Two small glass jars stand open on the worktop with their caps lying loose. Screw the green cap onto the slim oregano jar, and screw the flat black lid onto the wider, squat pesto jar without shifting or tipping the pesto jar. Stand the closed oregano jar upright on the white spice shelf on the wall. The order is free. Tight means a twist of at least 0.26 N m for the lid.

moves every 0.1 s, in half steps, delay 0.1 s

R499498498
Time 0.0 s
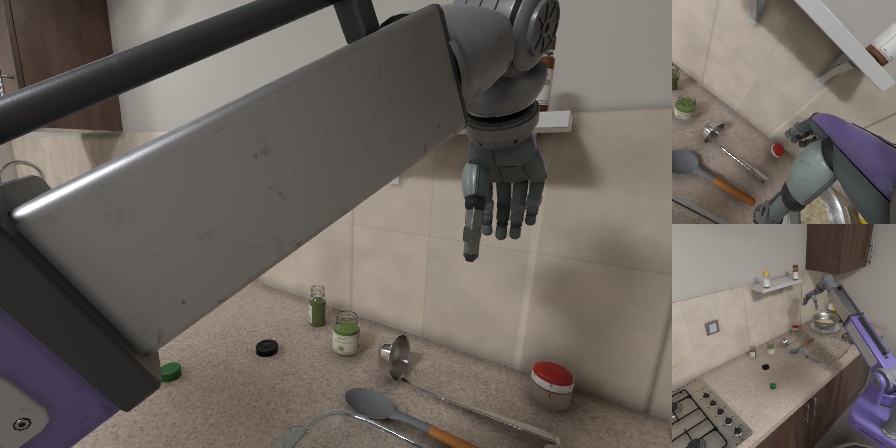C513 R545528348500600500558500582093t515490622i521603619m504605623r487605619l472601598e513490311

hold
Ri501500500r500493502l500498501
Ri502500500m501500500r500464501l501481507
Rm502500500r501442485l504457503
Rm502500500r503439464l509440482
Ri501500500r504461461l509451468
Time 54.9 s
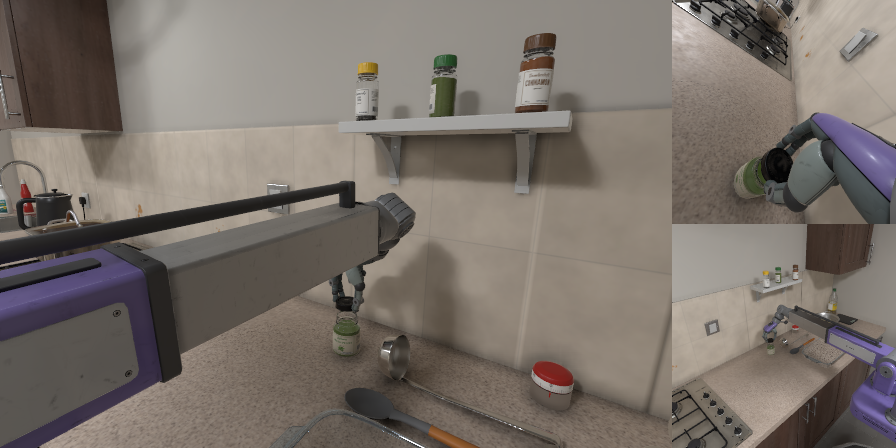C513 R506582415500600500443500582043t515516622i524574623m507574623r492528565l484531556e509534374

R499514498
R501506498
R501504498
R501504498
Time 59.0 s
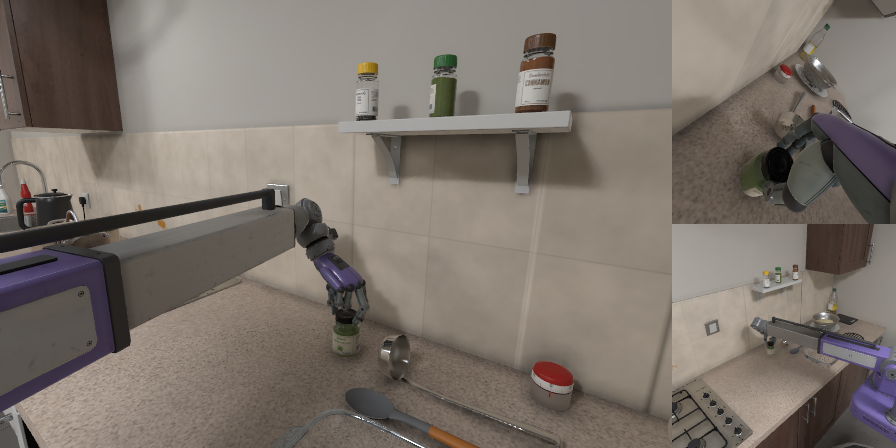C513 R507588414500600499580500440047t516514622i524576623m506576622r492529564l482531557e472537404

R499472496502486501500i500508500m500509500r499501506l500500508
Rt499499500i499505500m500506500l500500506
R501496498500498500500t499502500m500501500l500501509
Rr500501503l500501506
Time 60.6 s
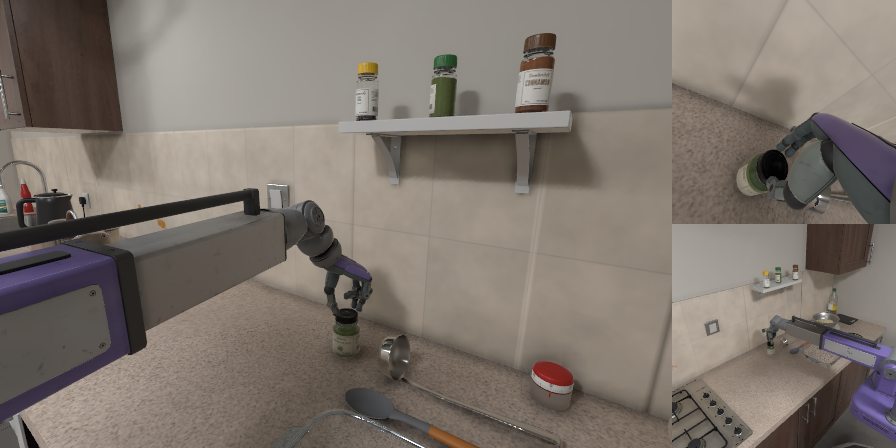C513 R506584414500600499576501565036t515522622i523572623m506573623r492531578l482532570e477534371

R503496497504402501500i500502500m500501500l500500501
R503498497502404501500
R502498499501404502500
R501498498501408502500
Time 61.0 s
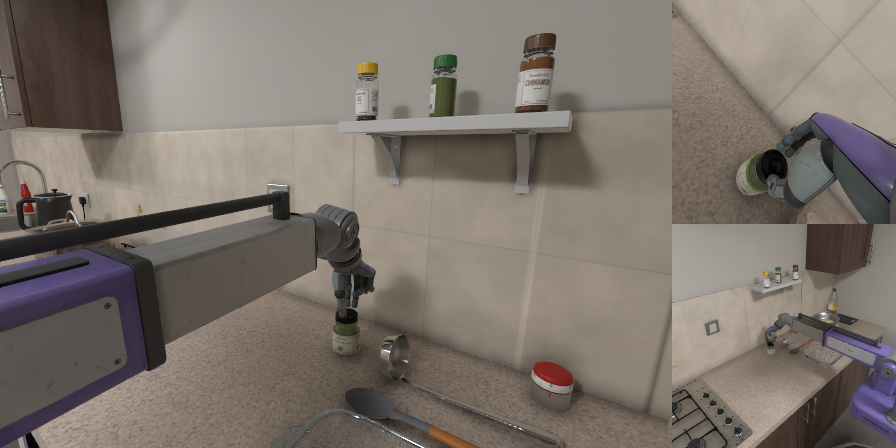C513 R506584414501600499520501598035t515522622i523573623m506573622r492531578l482532570e492534366

R501496498501418502500
R501496498501440502500
R501496498501468502500
hold
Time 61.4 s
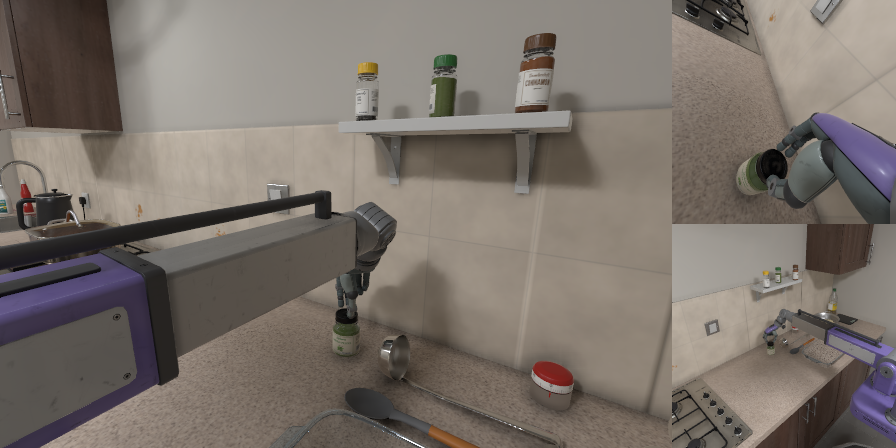C513 R507584415501600500472500596036t515522622i523573623m506573622r492531578l481532570e502534369

hold
hold
R499500498
hold
R499504498
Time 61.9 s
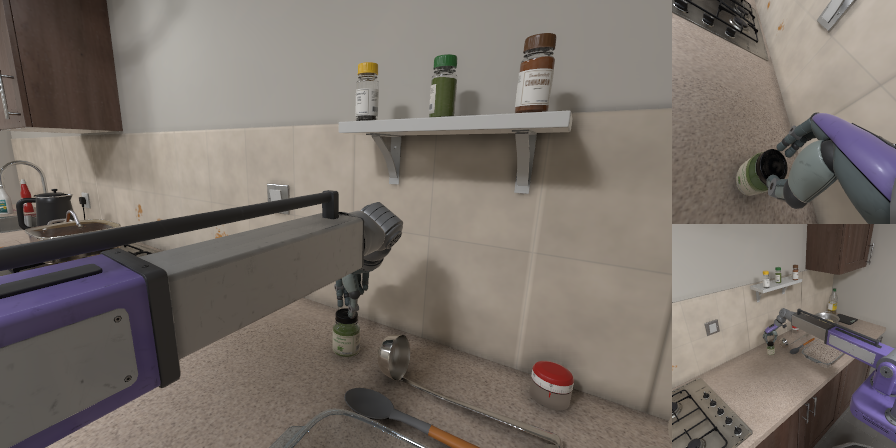C513 R507584415500600500471500596036t515522622i523573623m506573622r492531578l481532570e503535369

R499506498
R499512498
R499514498
R501520498
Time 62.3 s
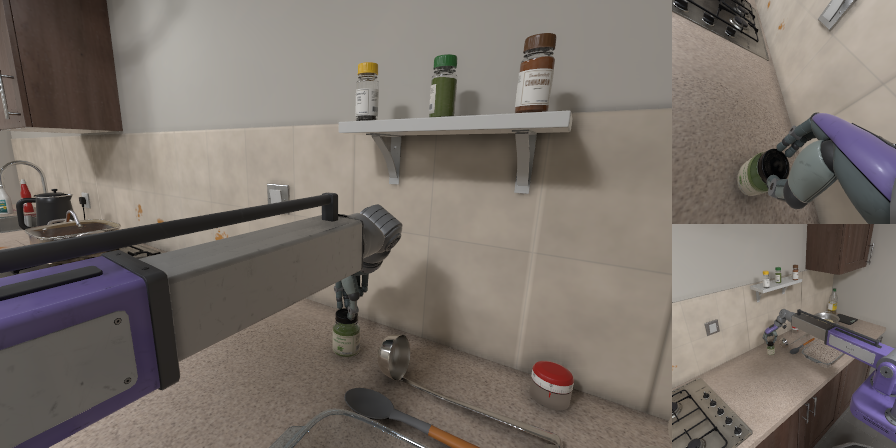C513 R506585414500600500471500596036t515522621i523573623m506573622r492531578l481532570e503536369

R501524498500504500500
R500524500498524499500t501505500i500497500m500498500r500500499l501500499
R500524500498546499500t501509499i500494500m500495500r500499496l502500497
R500524500500568500500t503515497i499492499m500493499l502499496
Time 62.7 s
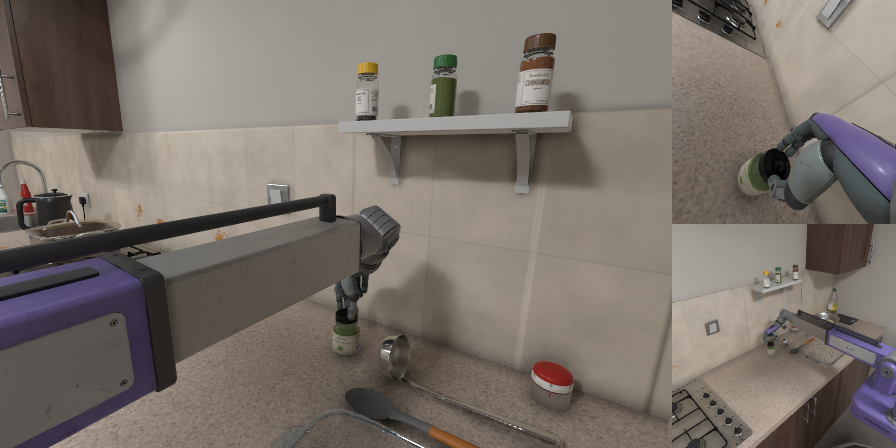C513 R506585414500600500480500598035t513523621i523572623m506573622r492531577l482532570e499536368

R501524498500582500500t503514497r500499496l502499496
R501526498500590500500t503511498i499495499m500494499r500499496l502499496
R501526498500590500500t503507499i500497499m500496499r500499496l501499496
R500524500499590502500t502505500i500498500m500497500r500499496l501499496
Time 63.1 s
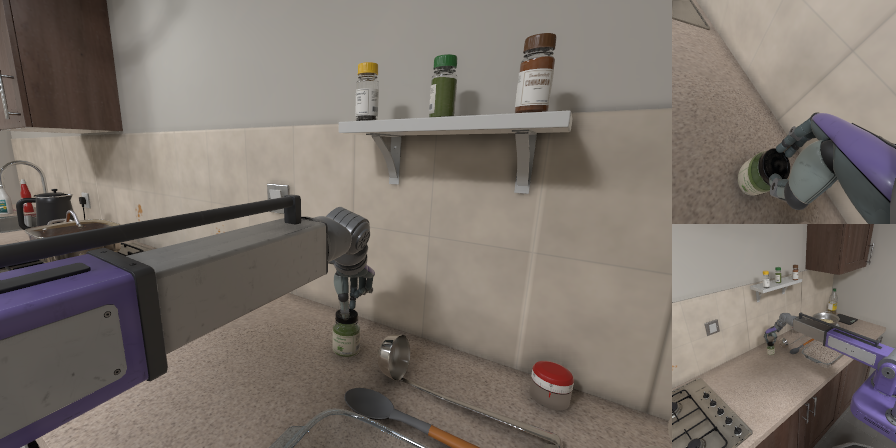C513 R506585414501600501534499594032t513525620i523570623m506573622r492530573l483530564e485536366

R500524500499592502500i500498500r500499496l501500497
R502524501498592499500t502506500i500497500r500499496
R502524501498590499500t502505500r500499496l500501499
R502524501498580499500t502504500i500498500l500501499
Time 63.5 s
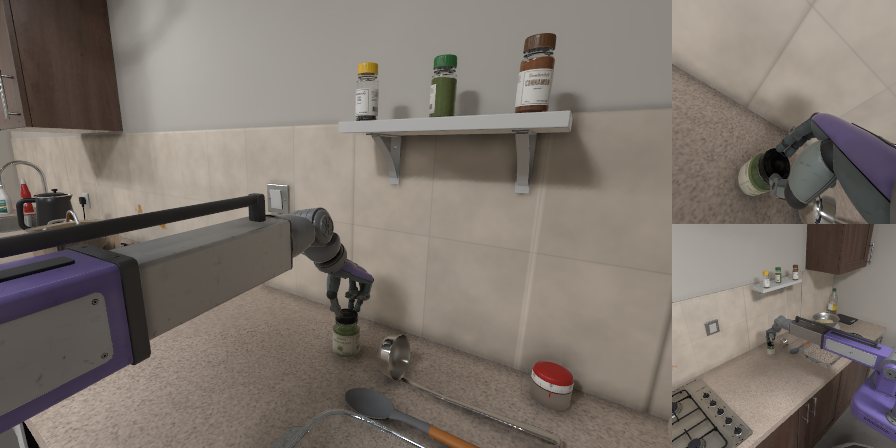C513 R506586414500600500582499558032t513525620i524571623m507573622r492529569l484530560e473536375

R502524501500566500500t502503500i500499500m499498500r500500498l500501500
R502524499500542500500t502502501r499501499l500501502
Rt502501501i499500500m500499500r499501501l500500503
Ri500501500r499501502l500500504
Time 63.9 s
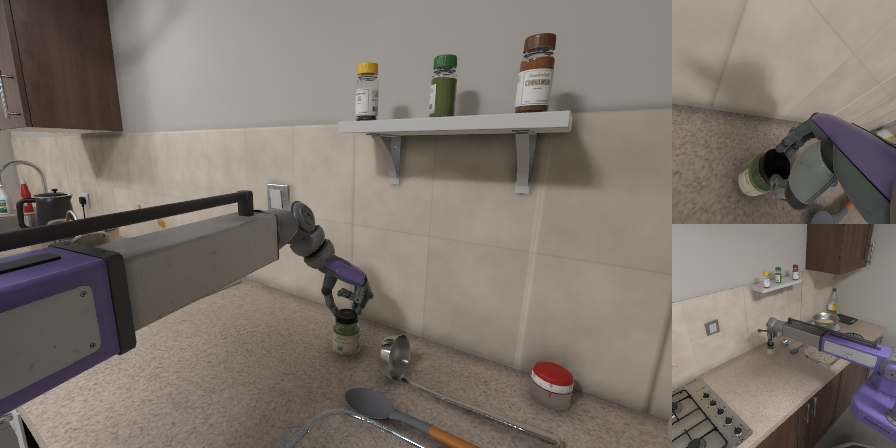C513 R506586414501600501597499523032t512524620i524570623m506573622r492529568l483531560e469536382

R502524499498502501500t503500501r500501503l501500505
Rr500501503
Rt503501501l501501503
Rt503502501i499500500
